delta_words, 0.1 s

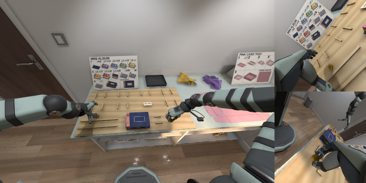R 224 554 294, -1 100 1, -100 -1 -7, 17, tips 13 24 105, 20 54 106, 5 52 105, -8 36 48. L -270 498 307, -1 100 -1, 7 -1 -100, 81, tips 13 25 94, 18 -104 95, 4 -105 96, -11 -105 93. Base. Camera 616, 0 71 71, 100 0 0

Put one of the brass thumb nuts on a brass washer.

R up 29 tipaway 0 close 15t502509498i498493498m500498499r500500499 L right 0 tipaway 0t500501500i500501500m500500500r500501501 B500500500
